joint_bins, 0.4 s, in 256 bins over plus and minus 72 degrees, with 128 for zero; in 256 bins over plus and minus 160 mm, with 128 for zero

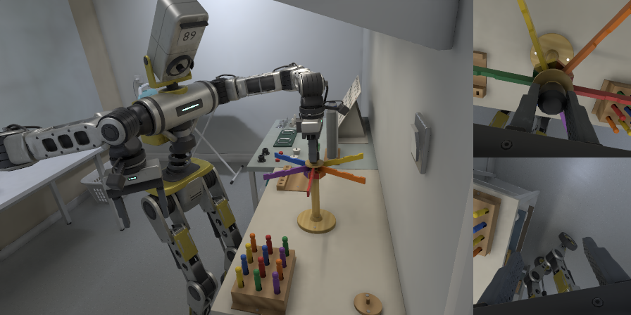R joints -38 101 50 113 -78 97 66, 360 -385 270, 1 -1 -100, -58 -82 0, 74. L joints 96 22 -88 76 94 -95 -106, 517 98 243, 0 0 -100, 35 -94 0, 31. Torso joints 439. Base. Camera 910 -649 628, -63 66 -40, 76 64 -13

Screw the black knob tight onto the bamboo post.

128 128 128 128 128 128 128 171 128 128 128 129 128 128 85 0 128 128 128 128
